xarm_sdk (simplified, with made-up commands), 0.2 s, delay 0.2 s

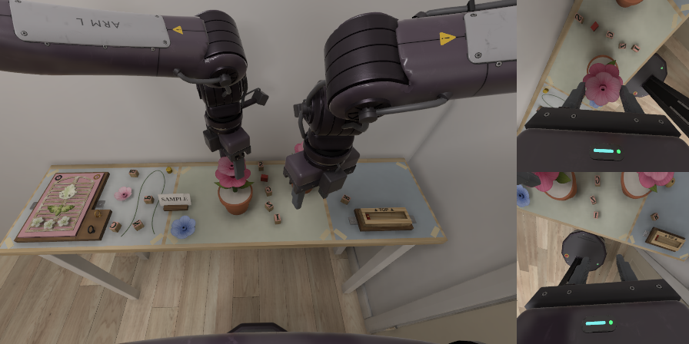R 381 -109 231, 0 0 -100, 38 -92 0, 50. L 499 52 195, 0 -1 -100, -85 -52 0, 64. Base. Camera 131 -2 631, 61 -1 -79, -2 -100 0
right.set_servo_cartesian([380.5, -109.4, 231.3, -180.0, 0.1, 22.4])
right.set_gripper_position(383)
left.set_servo_cartesian([498.6, 52.5, 195.0, 179.8, -0.4, -58.7])
left.set_gripper_position(495)
base.move(0.0, 0.0, 0.0)

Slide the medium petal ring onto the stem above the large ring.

left.set_servo_cartesian([498.2, 52.2, 191.7, 179.8, -0.4, -58.7])
left.set_gripper_position(493)
base.move(0.1, 0.0, 0.0)
